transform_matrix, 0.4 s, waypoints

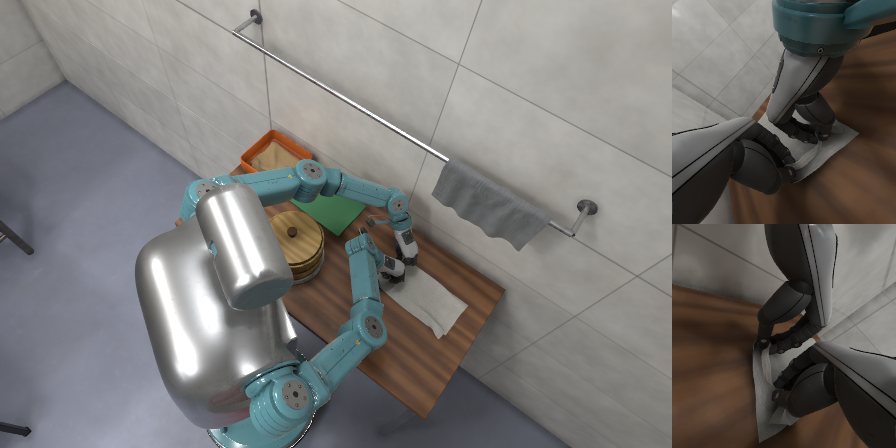R 509 42 17, 2 -2 -100, 82 -57 2, 0, tips 16 43 122, 21 57 125, 5 56 124. L 570 74 38, 0 -1 -100, -15 99 -1, 0, tips 15 -42 122, 22 -55 124, 4 -55 123. Base. Camera 36 -387 1372, 26 43 -87, 90 -42 6
right matrix: 0.566 0.825 0.017 0.509 0.825 -0.565 -0.018 0.042 -0.005 0.024 -1.000 0.017; gripper: 0.000; thumb: 0.016 0.043 0.122; index: 0.021 0.057 0.125; middle: 0.005 0.056 0.124
left matrix: -0.989 -0.150 0.002 0.570 -0.150 0.989 -0.006 0.074 -0.002 -0.006 -1.000 0.038; gripper: 0.000; thumb: 0.015 -0.042 0.122; index: 0.022 -0.055 0.124; middle: 0.004 -0.055 0.123
base: 0.000 0.000 0.000

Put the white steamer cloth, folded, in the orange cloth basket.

right matrix: 0.565 0.825 0.016 0.503 0.825 -0.564 -0.019 0.046 -0.006 0.024 -1.000 0.018; gripper: 0.021; thumb: 0.015 0.026 0.125; index: 0.021 0.068 0.126; middle: 0.004 0.067 0.125
left matrix: -0.989 -0.150 0.002 0.570 -0.150 0.989 -0.006 0.074 -0.001 -0.006 -1.000 0.038; thumb: 0.017 -0.055 0.117; index: 0.020 -0.046 0.121; middle: 0.004 -0.054 0.123
